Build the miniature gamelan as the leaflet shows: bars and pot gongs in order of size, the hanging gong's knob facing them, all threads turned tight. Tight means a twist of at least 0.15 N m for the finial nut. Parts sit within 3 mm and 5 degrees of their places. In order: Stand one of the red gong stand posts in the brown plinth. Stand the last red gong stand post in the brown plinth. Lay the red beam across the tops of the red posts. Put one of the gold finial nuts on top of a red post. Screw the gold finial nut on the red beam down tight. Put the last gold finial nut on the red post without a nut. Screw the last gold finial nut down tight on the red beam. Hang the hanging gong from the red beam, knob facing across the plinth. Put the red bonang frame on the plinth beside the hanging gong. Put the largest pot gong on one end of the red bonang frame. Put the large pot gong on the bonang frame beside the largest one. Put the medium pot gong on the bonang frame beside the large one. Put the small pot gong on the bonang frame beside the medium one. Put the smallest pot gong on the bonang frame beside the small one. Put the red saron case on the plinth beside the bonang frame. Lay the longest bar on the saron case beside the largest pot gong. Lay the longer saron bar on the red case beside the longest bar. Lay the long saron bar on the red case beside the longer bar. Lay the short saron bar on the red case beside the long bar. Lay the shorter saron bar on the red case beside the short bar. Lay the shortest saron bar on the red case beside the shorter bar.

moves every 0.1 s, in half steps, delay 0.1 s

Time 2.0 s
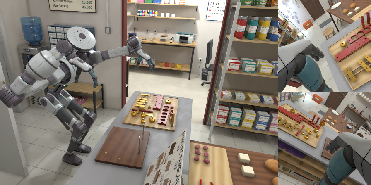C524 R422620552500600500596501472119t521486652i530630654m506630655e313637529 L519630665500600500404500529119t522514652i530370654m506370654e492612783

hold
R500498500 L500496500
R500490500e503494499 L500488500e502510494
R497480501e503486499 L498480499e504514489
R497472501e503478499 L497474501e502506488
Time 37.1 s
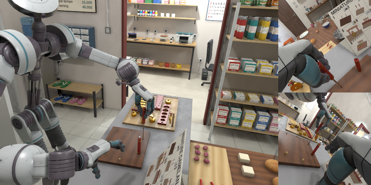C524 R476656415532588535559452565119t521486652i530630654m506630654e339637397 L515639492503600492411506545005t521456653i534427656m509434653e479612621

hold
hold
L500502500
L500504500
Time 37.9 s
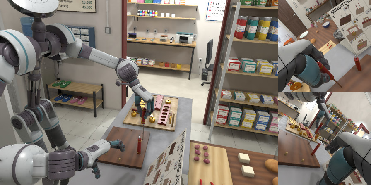C524 R476656415532588535559452565119t521486652i530630654m506630654e339637397 L515641492503600492411506545005t521456653i534427656m509434653e478612622

L500514500
L500514500
L500510500
hold
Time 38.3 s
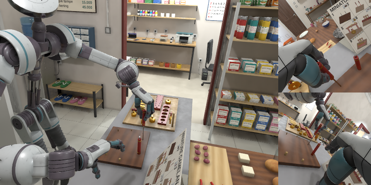C524 R476656415532588535559452565119t521486652i530630654m506630654e339637397 L515644492503600492411506545005t521456653i534427656m509434653e478614622

hold
L500518500
L499538502
L499548502i498512496m500500501e491516507
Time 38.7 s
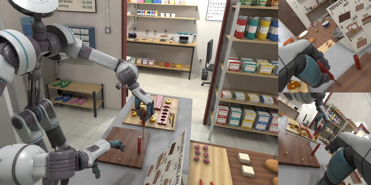C524 R476656415532588535559452565119t521486652i530630654m506630654e339637397 L515646492502600492411506545005t521456653i534427656m509434653e477615622

L502544501
L500546500
L498548499
L500544500
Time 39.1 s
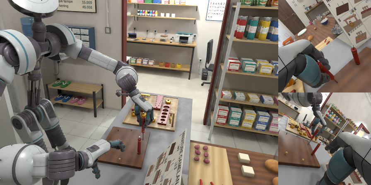C524 R476656415532588535559452565119t521486652i530630654m506630654e339637397 L515657492502600492411506545005t521456653i535428655m509434654e475619623

L500542500
L500540500
L499536502t504488497i497512496
L499526502i497513496e497506503
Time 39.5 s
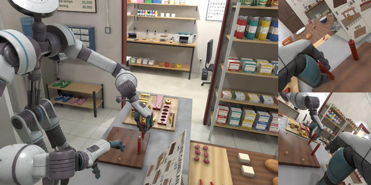C524 R476656415532588535559452565119t521486652i530630654m506630654e339637397 L515666492502600492411506545005t521456653i535428655m509434654e472623623

L500518500m500501499e499500502
L500512500t504488496
L500508500
Lt504487496i496513495
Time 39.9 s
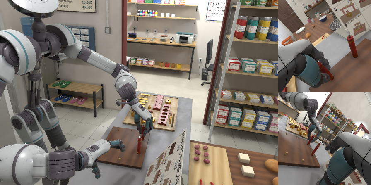C524 R476656415532588535559452565119t521486652i530630654m506630654e339637397 L515669492503600492411506545005t521456653i535428656m509434654e472624623

hold
Lt505486496
hold
Lt504489497i498510497
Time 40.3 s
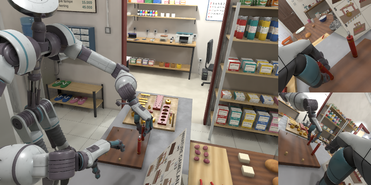C524 R476656415532588535559452565119t521486652i530630654m506630654e339637397 L515669492503600492411506545005t521456653i534428656m509434654e471624623

Lt501496499i499504499
Lt500501500i500500499m500499500
Li500500499
Lt500501500i500499500m500498500
Lt500501500
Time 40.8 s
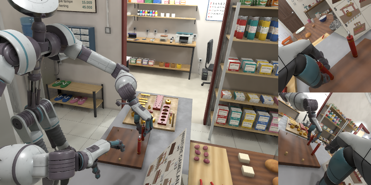C524 R476656415532588535559452565119t521486652i530630654m506630654e339637397 L515669492503600492411506545008t521457653i535426655m509433654e471624623

Lt500503500i499498500m500496500
Lt500507500i499494499m500491500
Lt501505500i499494499m500491501
Lt501502500i500497499
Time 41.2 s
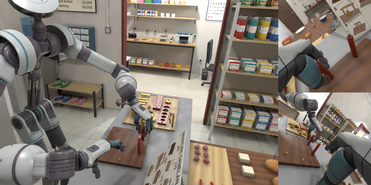C524 R476656415532588535559452565119t521486652i530630654m506630654e339637397 L515670492503600492411506545018t521462653i534422655m509426654e471624623

L500496500i500501500
L500480500i500502500m500499500
L500462500
L500440500
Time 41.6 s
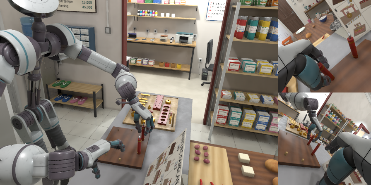C524 R476656415532588535559452565119t521486652i530630654m506630654e339637397 L515667492503600492411506545021t521463653i534421655m509422655e472624623

L499426502500502500500
L501422515500506500500e518458515
L500434534502512501500
L501466560502522501500
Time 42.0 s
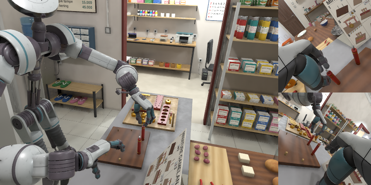C524 R476656415532588536559452565119t521486652i530630654m506630654e339637397 L515651494503600491412507547021t521463653i533421655m509422654e475618625

L502496578502532501500
L503512589503536503500
L503514589501536503500
L501518586502536501500e465462592
